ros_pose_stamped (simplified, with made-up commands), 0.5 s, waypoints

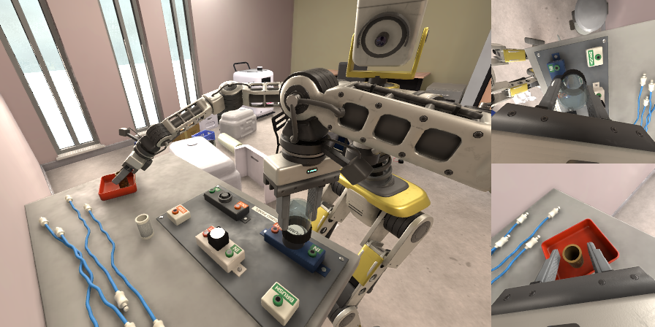R 738 -359 50, 74 -22 -64, -28 -96 0, 53. L 400 176 157, 0 0 -100, 100 -5 0, 46. Base. Camera 593 416 426, -34 -81 -47, -91 40 -4
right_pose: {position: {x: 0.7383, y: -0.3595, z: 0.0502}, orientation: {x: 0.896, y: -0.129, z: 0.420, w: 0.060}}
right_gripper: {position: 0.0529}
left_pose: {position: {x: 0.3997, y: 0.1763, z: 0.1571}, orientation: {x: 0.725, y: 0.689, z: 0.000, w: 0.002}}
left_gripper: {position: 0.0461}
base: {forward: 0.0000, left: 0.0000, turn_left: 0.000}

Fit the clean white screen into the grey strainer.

right_pose: {position: {x: 0.7378, y: -0.3580, z: 0.0779}, orientation: {x: 0.897, y: -0.129, z: 0.418, w: 0.062}}
right_gripper: {position: 0.0565}
left_pose: {position: {x: 0.3999, y: 0.1759, z: 0.1575}, orientation: {x: 0.725, y: 0.689, z: 0.000, w: 0.002}}
left_gripper: {position: 0.0362}
base: {forward: -0.0001, left: 0.0000, turn_left: 0.000}
